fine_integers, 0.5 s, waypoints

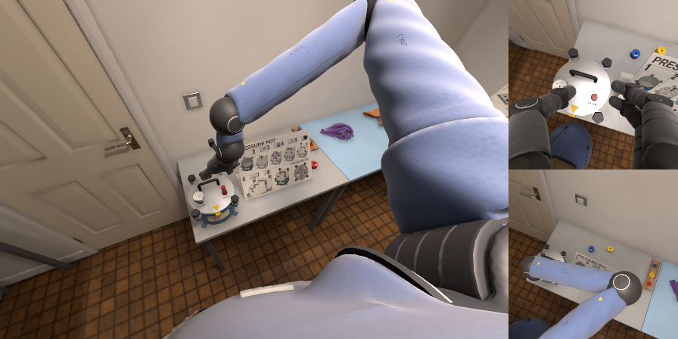R 632 -47 315, 48 17 -86, 31 -95 -1, 59, tips 0 -42 176, 15 40 178, -15 40 178. Base. Head -19 50. Camera 130 -30 907, 60 -21 -77, -33 -95 0
63211,-4745,31529,-29110,-4552,-7841,5933,0,-4171,17636,1517,4007,17776,-1517,4018,17803,0,0,0,-3312,8779

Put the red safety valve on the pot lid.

done
